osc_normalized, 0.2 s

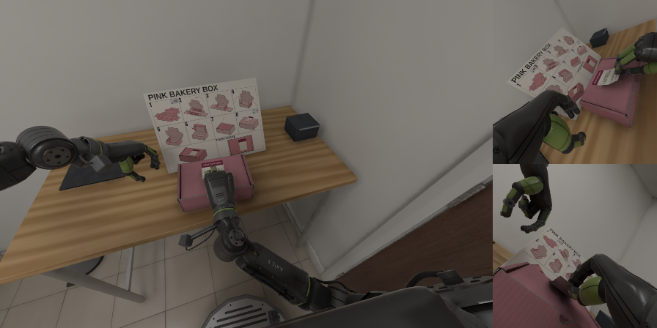R 477 8 973, 84 -1 -54, 54 7 84, 0, tips 15 42 124, 23 53 125, 7 52 126, -10 43 56, -22 42 51. L 507 195 1010, 3 -11 -99, -79 60 -9, 35, tips 15 -22 124, 23 -72 125, 6 -71 125, -10 -40 66, -21 -39 60. Base. Head -12 47. Camera 100 -15 1421, 67 -15 -73, -21 -98 0

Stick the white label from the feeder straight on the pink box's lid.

[-0.017, -0.001, -0.048, 0.000, 0.000, 0.000, 1.00, 0.000, 0.000, 0.000, 0.000, 0.000, 0.000, 0.000, 0.000, 0.000, 0.000, 0.000, 0.000, 0.000, 0.000, 0.000, 0.000, 0.000, 0.000, 0.000, 0.000, 0.000, 0.27, 0.000, 0.000, 0.000, 0.000, 0.000, 0.000, 0.000, 0.000, 0.000, 0.000, 0.000, 0.000, 0.000, 0.000, 0.000, 0.000, 0.000, 0.000, 0.000, 0.000]
